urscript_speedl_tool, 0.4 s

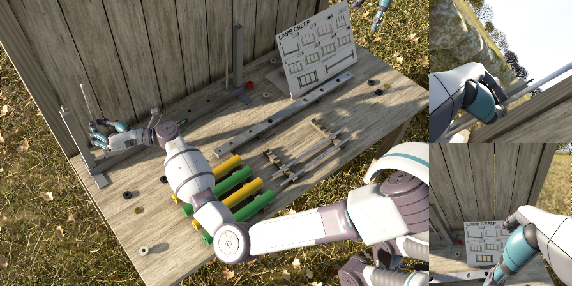R 517 895 1246, -45 89 -12, -25 0 97, 119, tips 21 -14 152, 30 130 154, 6 130 154. L -442 1049 880, -82 1 58, 58 1 82, 6, tips 21 -44 153, 34 -70 154, 9 -71 154. Base. Camera 1326, -3 80 60, 100 4 0

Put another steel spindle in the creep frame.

speedl(in_tool([0.000, 0.000, 0.000, 0.00, 0.00, 0.00]), a=5) # right
rq_move(0) # right
set_thumb([0.000, 0.000, 0.000]) # right
set_index([0.000, 0.000, 0.000]) # right
set_middle([0.000, 0.000, 0.000]) # right
speedl(in_tool([-0.007, 0.016, 0.059, 0.02, 0.00, 0.00]), a=5) # left
rq_move(255) # left
set_thumb([0.000, 0.000, 0.000]) # left
set_index([0.000, 0.000, 0.000]) # left
set_middle([0.000, 0.000, 0.000]) # left
set_base([0.000, 0.000, 0.000])
